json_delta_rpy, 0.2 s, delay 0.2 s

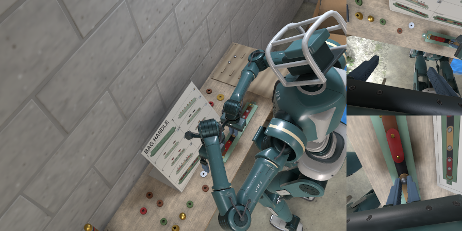R 315 79 31, 0 1 -100, 100 0 0, 13. L 250 344 293, 0 0 -100, 0 -100 0, 110. Base. Camera -143 828 1493, 44 -39 -81, -83 -53 -19

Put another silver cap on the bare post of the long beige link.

{"right": {"position": {"x": 0.1, "y": -0.1, "z": -0.8}, "rotation": {"roll": -0.2, "pitch": 0.2, "yaw": 0.0}, "grip": 0.00}}
